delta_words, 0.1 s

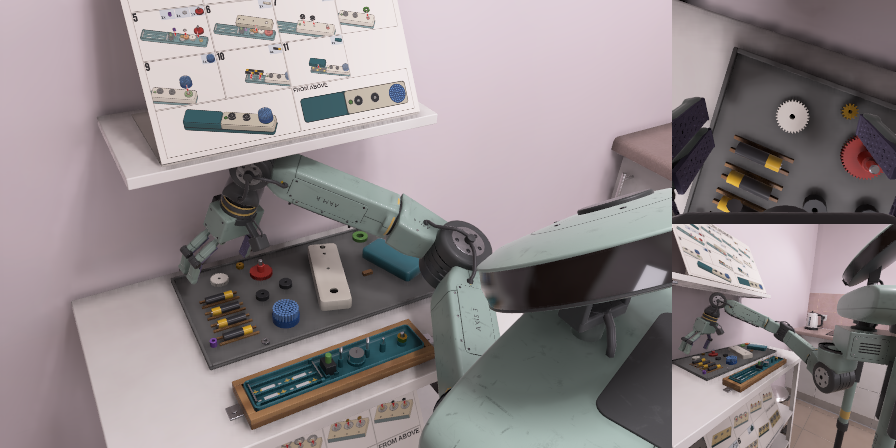R -210 701 920, -35 93 13, 68 16 72, 115. Base. Camera 1611, 1 55 83, 100 -1 0

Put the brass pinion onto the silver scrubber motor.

R right 3 up 2 away 4 tipnear 5 cw 15 tipleft 5 B500500500
